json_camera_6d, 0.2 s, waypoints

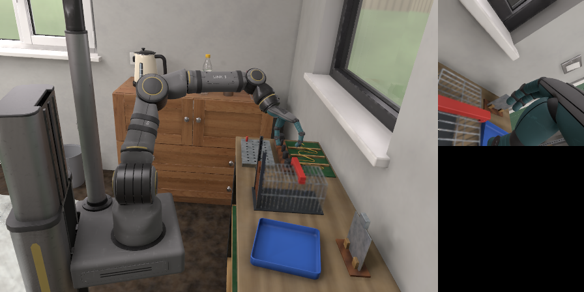R 209 -10 998, 4 99 14, 81 5 -59, 52, tips 12 7 104, 18 72 105, 4 71 105. Base. Camera 621, 6 -90 -43
{"arm": {"position": [0.209, -0.010, 0.998], "rotation": [0.587, -0.141, 0.797, 0.808, 0.050, -0.587], "gripper": 0.052, "thumb": [0.012, 0.007, 0.104], "index": [0.018, 0.072, 0.105], "middle": [0.004, 0.071, 0.105]}, "base": [0.000, 0.000, 0.000]}

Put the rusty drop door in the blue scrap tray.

{"arm": {"position": [0.190, -0.019, 0.994], "rotation": [0.718, -0.223, 0.659, 0.689, 0.093, -0.719], "gripper": 0.052, "thumb": [0.013, 0.008, 0.104], "index": [0.018, 0.072, 0.105], "middle": [0.004, 0.072, 0.105]}, "base": [0.000, 0.000, 0.000]}
